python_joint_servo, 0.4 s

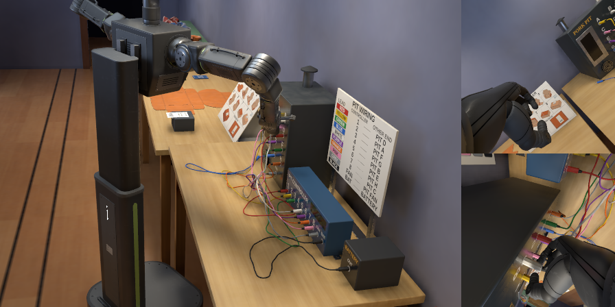R joints 1 97 -50 121 -106 -17 -2, 424 -325 298, 83 53 14, 9 13 -99, 10, tips 14 23 91, 14 56 92, 5 36 62, -8 34 58, -18 33 50. L joints 24 107 -53 135 22 -7 63, 400 298 354, 29 -17 -94, -82 47 -34, 13, tips 14 -22 90, 14 -58 92, 5 -37 62, -8 -34 55, -18 -33 50. Torso joints 931. Base. Camera -1005 -1518 994, 64 65 -42, 73 -68 5
right.servo_j([0.016, 1.690, -0.880, 2.106, -1.846, -0.290, -0.044])
right.gripper.move(0.010)
right.move_thumb(0.014, 0.023, 0.091)
right.move_index(0.014, 0.056, 0.092)
right.move_middle(0.005, 0.036, 0.062)
right.move_ring(-0.008, 0.034, 0.058)
right.move_little(-0.018, 0.033, 0.050)
left.servo_j([0.428, 1.860, -0.930, 2.358, 0.377, -0.114, 1.097])
left.gripper.move(0.013)
left.move_thumb(0.014, -0.022, 0.090)
left.move_index(0.014, -0.058, 0.092)
left.move_middle(0.005, -0.037, 0.062)
left.move_ring(-0.008, -0.034, 0.055)
left.move_little(-0.018, -0.033, 0.050)
torso.move(0.931)
base.move(0.000, 0.000, 0.000)

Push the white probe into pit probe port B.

right.servo_j([-0.010, 1.771, -0.928, 2.094, -1.967, -0.379, -0.160])
right.move_ring(-0.009, 0.034, 0.058)
right.move_little(-0.017, 0.032, 0.050)
left.servo_j([0.566, 1.729, -1.047, 2.374, 0.274, -0.221, 1.140])
left.move_thumb(0.014, -0.021, 0.090)
left.move_middle(0.005, -0.036, 0.062)
